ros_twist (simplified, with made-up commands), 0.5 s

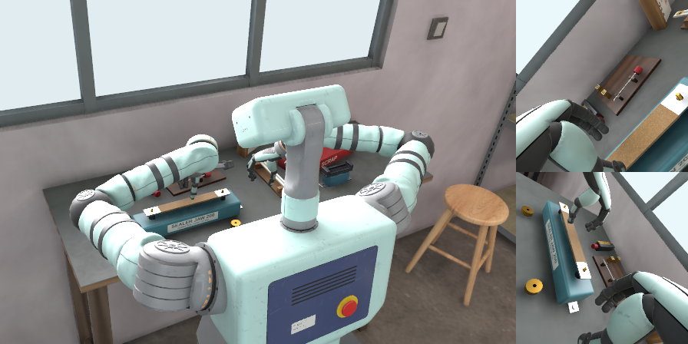R 483 -198 972, 0 0 -100, 81 59 -1, 39, tips 13 14 105, 18 65 105, 4 65 105. L 529 4 960, 0 1 -100, -100 -2 0, 38, tips 12 -14 104, 17 -65 106, 3 -65 106. Base. Camera -503 450 1787, 70 -45 -56, -49 -87 9

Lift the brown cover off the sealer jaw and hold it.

right_twist: {linear: {x: 0.000, y: -0.001, z: 0.000}, angular: {x: 0.00, y: 0.00, z: 0.00}}
right_gripper: {position: 0.039}
right_thumb: {thumb_x: 0.000, thumb_y: 0.000, thumb_z: 0.000}
right_index: {index_x: 0.000, index_y: 0.000, index_z: 0.000}
right_middle: {middle_x: 0.000, middle_y: 0.000, middle_z: 0.000}
left_twist: {linear: {x: -0.001, y: -0.001, z: -0.050}, angular: {x: 0.00, y: 0.00, z: 0.00}}
left_gripper: {position: 0.038}
left_thumb: {thumb_x: 0.000, thumb_y: 0.000, thumb_z: 0.000}
left_index: {index_x: 0.000, index_y: 0.000, index_z: 0.000}
left_middle: {middle_x: 0.000, middle_y: 0.000, middle_z: 0.000}
cmd_vel: {linear: {x: 0.000, y: 0.000}, angular: {z: 0.000}}
